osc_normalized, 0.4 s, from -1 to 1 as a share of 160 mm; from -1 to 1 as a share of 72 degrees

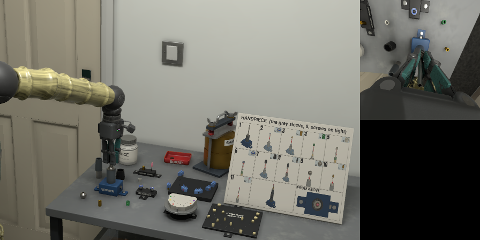R 625 -216 135, -1 0 -100, -57 -82 1, 10. Base. Camera 561 -1902 896, 17 93 -34, 99 -16 5

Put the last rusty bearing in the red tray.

[0.001, -0.001, 0.048, 0.000, 0.000, 0.000, 1.00, 0.000, 0.000, 0.000]
